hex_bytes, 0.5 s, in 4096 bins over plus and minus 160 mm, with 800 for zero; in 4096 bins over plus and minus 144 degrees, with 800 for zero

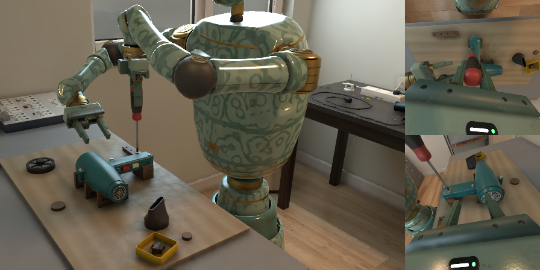R -294 466 1115, 56 42 -71, -78 -1 -62, 56. L -172 341 1091, -1 100 -1, 37 -1 -93, 29. Base. Camera 586, 1 37 93, 100 -4 0

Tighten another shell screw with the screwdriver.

8008008008008008007D77F77F976E80180182EFD4800800800
